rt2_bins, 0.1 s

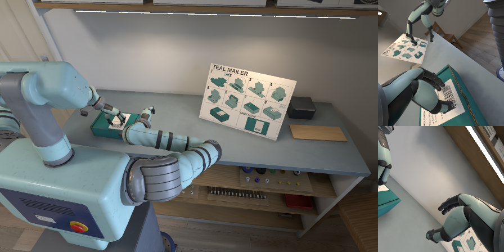R 448 -55 153, 57 0 -82, 82 1 57, 50, tips 12 8 105, 18 71 106, 4 71 106. L 458 135 82, -1 0 -100, -22 98 0, 34, tips 13 -16 104, 18 -63 105, 3 -63 106. Base. Camera -216 -374 820, 69 15 -71, 19 -98 -1

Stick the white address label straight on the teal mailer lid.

0 128 128 128 128 128 128 96 128 128 128 128 128 128 128 128 128 128 128 125 128 128 128 147 128 128 128 128 128 128 128 128 128 128 128 128
